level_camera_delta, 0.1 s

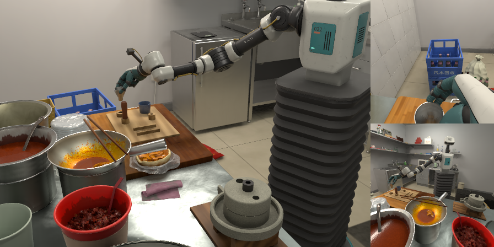R -294 544 1578, -62 76 -18, -29 0 96, 44, tips 15 16 124, 23 75 126, 6 76 125, -10 41 58, -22 41 52. Base. Camera 719, -1 41 91, 100 1 0

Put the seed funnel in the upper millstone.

R514458463500487500485t501507499i500496500m500497499r501500500l500500500 B500500500
